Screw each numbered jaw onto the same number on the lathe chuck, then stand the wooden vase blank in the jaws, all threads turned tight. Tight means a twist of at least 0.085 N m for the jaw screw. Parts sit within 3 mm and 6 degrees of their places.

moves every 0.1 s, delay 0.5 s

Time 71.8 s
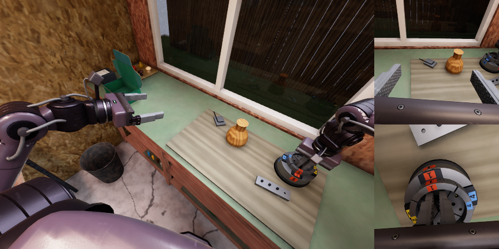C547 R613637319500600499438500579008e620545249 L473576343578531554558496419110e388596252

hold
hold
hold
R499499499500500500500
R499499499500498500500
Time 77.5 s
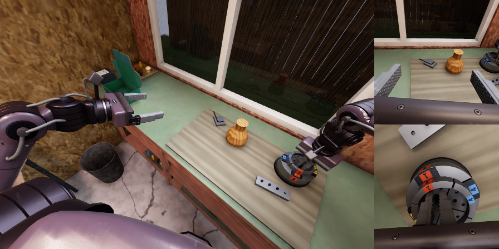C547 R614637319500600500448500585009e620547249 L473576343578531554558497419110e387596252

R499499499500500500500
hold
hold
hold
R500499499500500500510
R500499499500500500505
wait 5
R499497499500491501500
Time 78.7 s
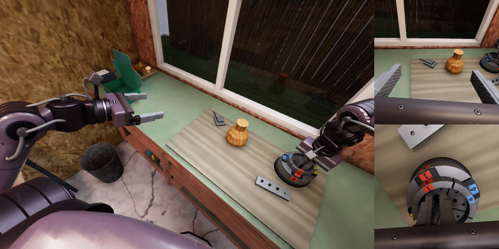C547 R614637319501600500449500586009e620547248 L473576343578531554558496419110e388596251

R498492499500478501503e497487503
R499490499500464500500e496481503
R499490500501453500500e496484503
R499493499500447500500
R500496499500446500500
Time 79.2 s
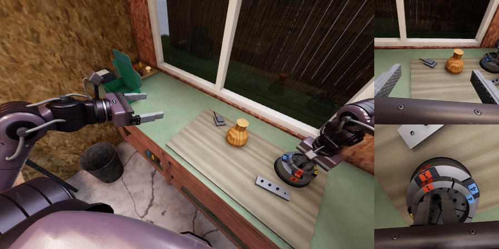C547 R614637319500600500447500585014e620547248 L473576343578531554558496419110e388596251

R501499499500445500500
R501499499500445500500e495490505
R500499499500445500500
R500499500501445500500
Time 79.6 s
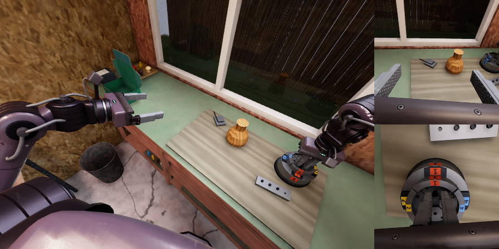C547 R613633319500600500405500531017e619539249 L473576343578531554558496419110e388596252

R500499500500445500500e498498503
R500499499500445500500
R500500499500445500500e499501502
R500500499500446500500e500505502
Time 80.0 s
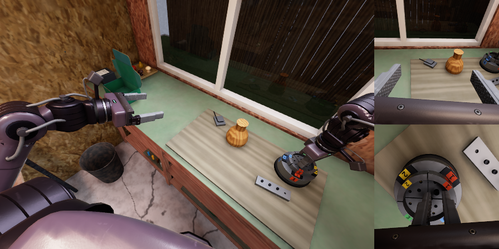C547 R614633319500600500409500459017e618537250 L473576343578531554558496419110e388596251

R500500499500446500500
R501500499500446500500e499501502
R500504499500451500500
R499510498500459500500e501509502
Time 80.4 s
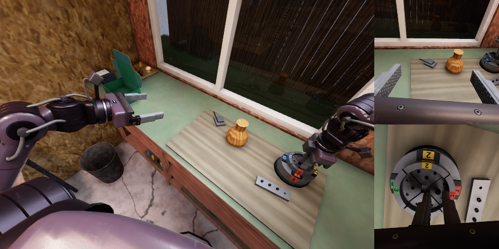C547 R614633319500600500470500405017e617535250 L473576343578531554558496419110e388596251

R499510498500468500500e502510501
R500507497500476500484
R500502498500485501500
R499500498501493500500
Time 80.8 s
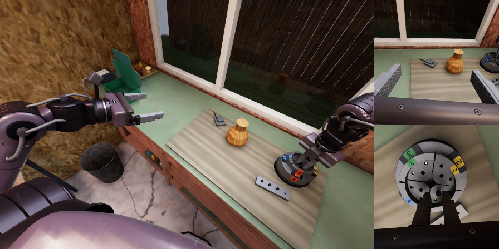C547 R614633319500600500549500413017e617535250 L473576343578531554558496419110e388596251

hold
R498499499500500500500
R498499499500510501500
R498499499500524501500
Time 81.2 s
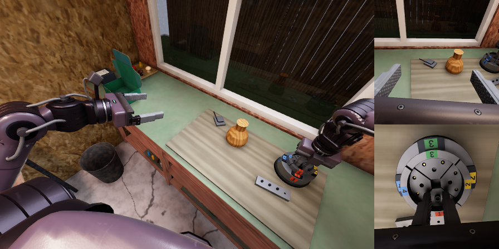C547 R613637319500600499583500444017e618538251 L473576343578531554558496419110e388596251

R498499499500538500500
R498499499500550500500
R498499500500556500500e501509501
R498499500500558500500
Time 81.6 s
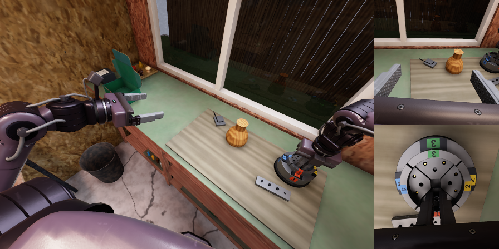C547 R614637319500600500580500440008e618538250 L473576343578531554558496419110e388596251

R498499500500558500500
R498499500500558500500e500505501
R498499500500558500500e499500502
R498499500500558500500e499501502
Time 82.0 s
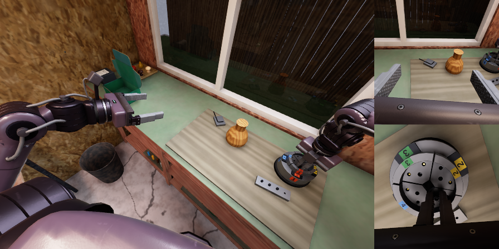C547 R614637319501600500524500403008e619542249 L473576343578531554558496419110e387596251

R498499500501558500500e499500502
R498499500501558500500e499501502
R498499500501558500500e499500502
R498499500501558500500
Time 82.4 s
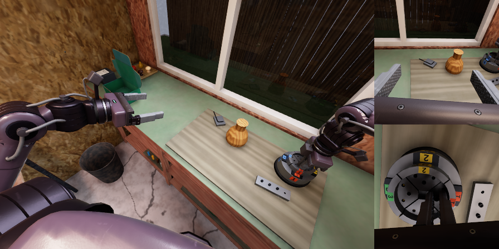C547 R614637319500600499441500419008e620544249 L473576343578531554558497419110e387596252

R498499500500558500500e499500502
R499499500500558500500e498498503
R499499500501552500500
R499499500501542500500
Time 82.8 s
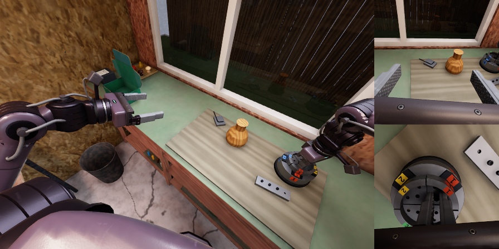C547 R614637319500600500400500493008e620544249 L473576343578531554558496419110e387596252

R499499500500528500500
R499499500500512500500
hold
hold
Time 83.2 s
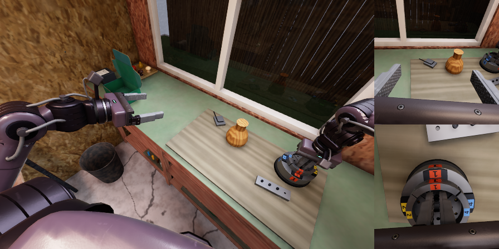C547 R614637319500600500422500563008e620544249 L473576343578531554558496419110e388596252

R499499500501500500510
R499499500501500500505
hold
hold
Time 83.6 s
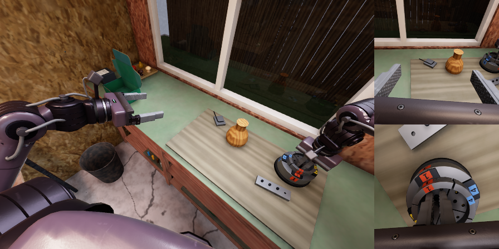C547 R614637319500600500448500585008e620546249 L473576343578531554558497419110e387596252

R499498499500497500500
R500494499500486500500
R500490499500473500503e498490502
R500490499500459500500e497488503
R499492499500449500500e497489503
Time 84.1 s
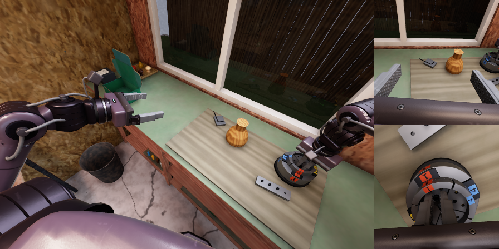C547 R613637319500600500448500585013e620546248 L473576343578531554558496419110e388596252

R499495498500446500500e497491503
R501497499500445500500e496490504
R501499499500445500500
R500499499500445500500
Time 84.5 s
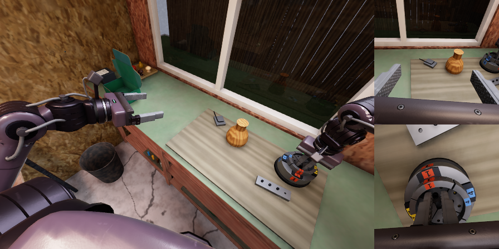C547 R613635319500600500431500572013e620544248 L473576343578531554558496419110e388596251

R500500499500445500500e495491505
R501499500500445500500
R500499499500444500500e497497504
R500499499500444500500
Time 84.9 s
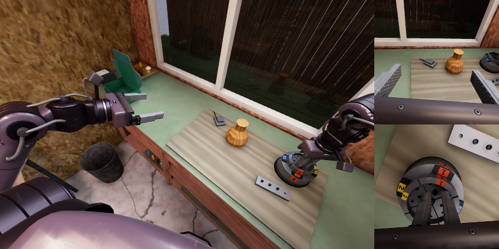C547 R614633319500600500401500490016e619538249 L473576343578531554558496419110e388596251

R500500499500445500500e499501502
R500499500501445500500
R501501499500446501500e500502501
R500502499500449500500
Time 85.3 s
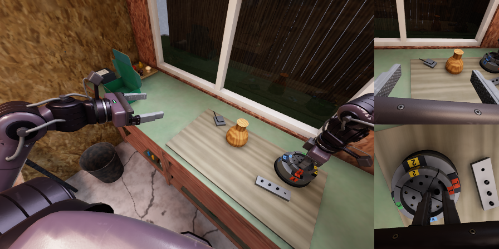C547 R614633319500600500433500426016e618535250 L473576343578531554558496419110e388596252

R500508498500456500500e501507501
R499510498500463500500
R499509497500472500500
R499504498501480500484e502508500
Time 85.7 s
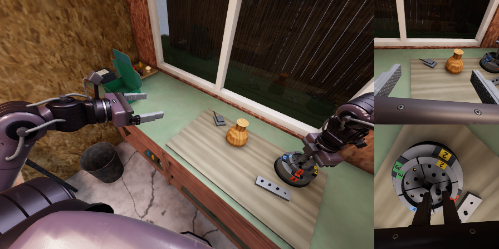C547 R614633319500600500522500402016e617535250 L473576343578531554558496419110e388596251

R500501498500490500500
R500500498500497500500
hold
hold
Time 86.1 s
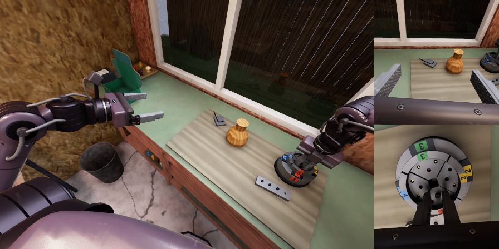C547 R614636319500600499575500434016e617537251 L473576343578531554558496419110e388596252

hold
R499499500500503500500
R499499500500516500500
R499499500501531500500
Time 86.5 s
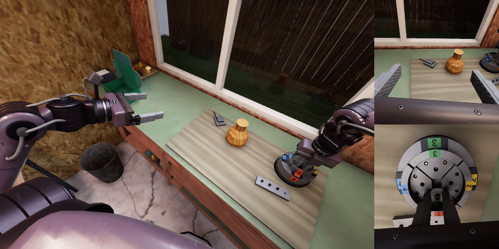C547 R614637319500600500584499445011e618539250 L473576343578531554558496419110e388596251

R499499500501545500500
R499499500500554500500
R499499500500557500500
R499499500500558500500e501507500
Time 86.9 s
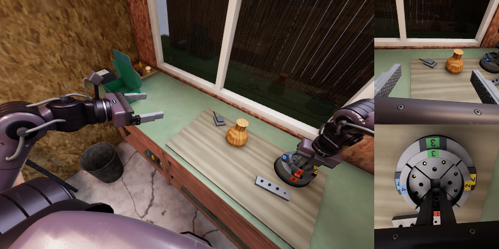C547 R614637319500600499581499441009e618539250 L473576343578531554558496419110e388596252

R499499500500558500500e499500502
R499499500500558500500
R499499500500557500500e499500502
R499499500500557500500e499497501
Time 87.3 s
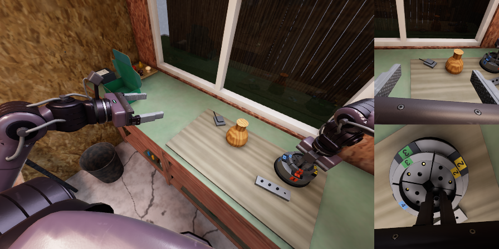C547 R614637319500600499534499406009e619543250 L473576343578531554558496419110e388596252

R499499500500557500500e499498501
R499499500500557500500e499501502
R499499500500557499500e499500502
R499499500500557499500e499500502
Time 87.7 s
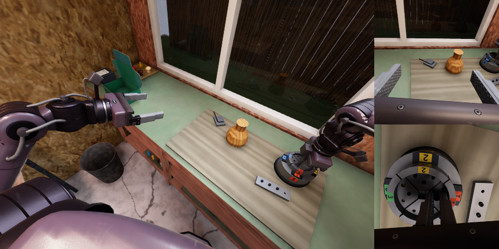C547 R614637319500600499449499414009e620545249 L473576343578531554558496419110e388596252

R499499500500557500500
R499499500500555500500
R499499500500547500500e500505501
R498499500500535500500
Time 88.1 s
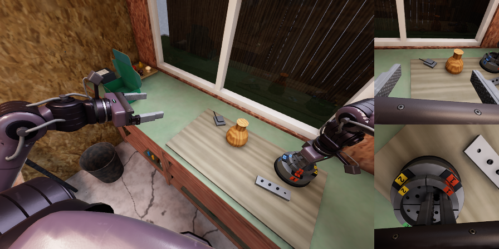C547 R614637319500600500400500494009e620544249 L473576343578531554558497419110e388596252

R498499500500519500500
hold
hold
R498499500501500500510
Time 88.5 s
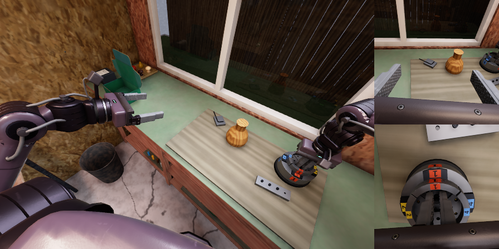C547 R614637319500600500423500563009e620546249 L473576343578531554558496419110e388596252

R498499500501500500504
R498499500500499500500
hold
hold
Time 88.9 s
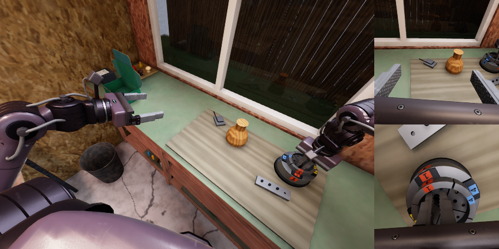C547 R613637319500600500448500585009e620547249 L473576343578531554558496419110e387596252

hold
hold
R500497499500492500500
R500492499500480500504e498490502
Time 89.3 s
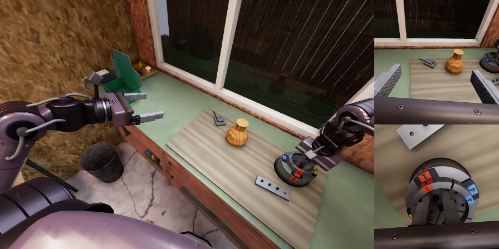C547 R613637319500600500448500585019e620547249 L473576343578531554558496419110e388596252

R500489499501466500500e497483502
R500489499501454500500e497483501
R500493498500447500500e496489504
R500496499500445500500e495490506
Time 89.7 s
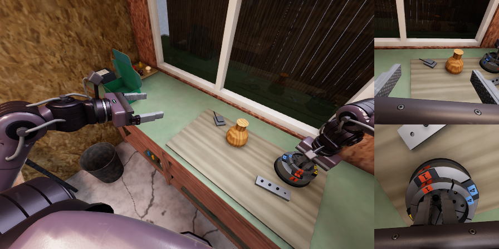C547 R613637319500600500446500584013e620546249 L473576343578531554558496419110e388596252

R500499499500445500500e495489505
R500499499500445500500
R500499499500444500500
R500499499500444500500
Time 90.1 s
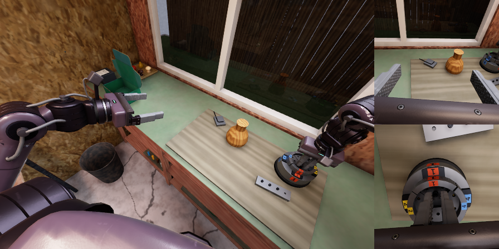C547 R613634319500600500414500551013e620541248 L473576343578531554558496419110e388596251

R500499500500445500500e498499503
R500500499500445500500e500504502
R501500499500445500500
R501499499500445500500e499500502
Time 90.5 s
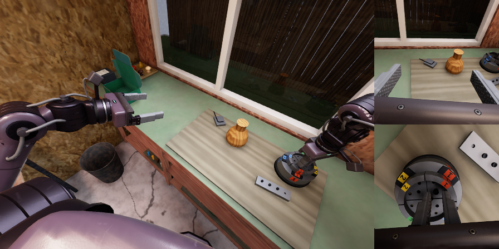C547 R613633319500600500405500470017e618536249 L473576343578531554558496419110e388596251

R500499500501445500500
R500501499500446500500e500503501
R500505498500451500500
R500511497500460500500e500507503
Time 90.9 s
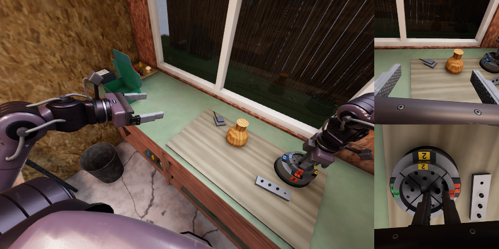C547 R614633319500600499470499405017e617535250 L473576343578531554558496419110e388596251

R499510498500468500500e501509502
R499506498500476500483e500505502
R499502498500485500500e499501502
hold
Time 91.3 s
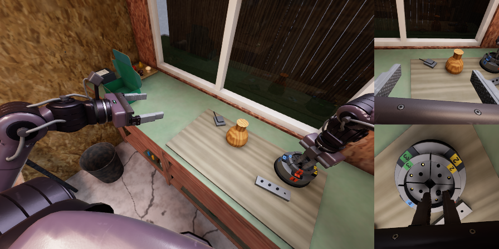C547 R614633319500600500549500413017e618536250 L473576343578531554558496419110e388596251

R499499499501499500500
hold
R499499500500509501500
R499499500500523501500
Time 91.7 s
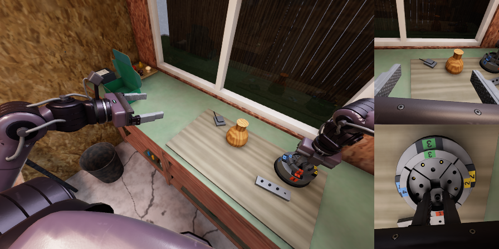C547 R613637319500600499580499440017e618538251 L473576343578531554558496419110e388596251

R499499500500538500500
R499499500500550500500e501508501
R499499500501556500500
R499499500501558500500
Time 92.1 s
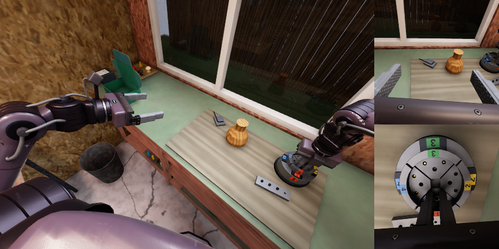C547 R613637319501600500582499443008e618538251 L473576343578531554558496419110e388596252

R499499500500558500500
R499499500500558500500e500505501
R499499500500558500500e499500502
R499499500500558500500e499500502
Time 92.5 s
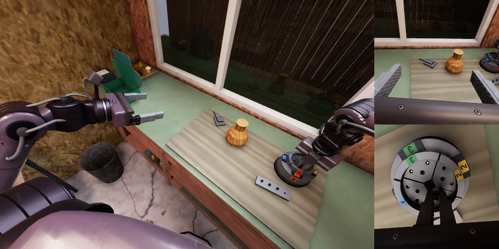C547 R613637319500600499544499410008e618540250 L473576343578531554558497419110e387596252

R499499500500557500500e499500502
R499499500500557500500
R499499500500557500500e499500502
R499499500500558500500e499497501
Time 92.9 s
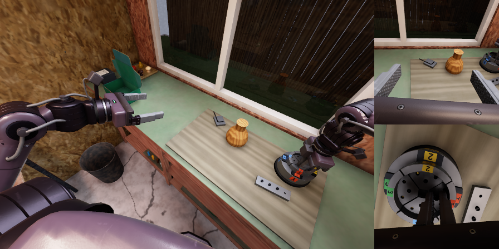C547 R613637319500600500460500409008e620544249 L473576343578531554558496419110e387596252

R499499500500557500500e499500502
R499499500500557500500e499501502
R499499500500552499500
R499499500500542499500
